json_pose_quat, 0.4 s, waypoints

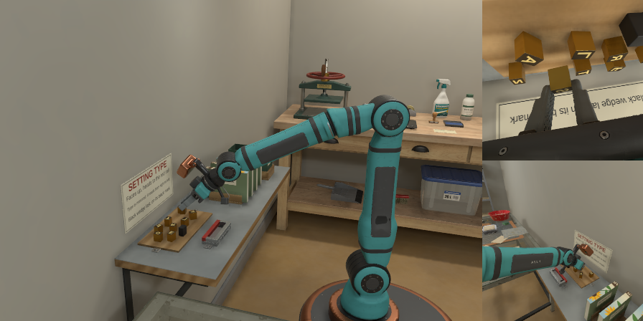R 704 210 75, 70 19 -68, -26 97 0, 24. Base. Camera 7 1465 738, 34 -88 -33, -93 -36 1
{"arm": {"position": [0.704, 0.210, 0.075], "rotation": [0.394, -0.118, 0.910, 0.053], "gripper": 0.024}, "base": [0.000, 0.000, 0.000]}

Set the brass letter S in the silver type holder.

{"arm": {"position": [0.655, 0.236, 0.080], "rotation": [0.374, -0.314, 0.862, 0.137], "gripper": 0.000}}
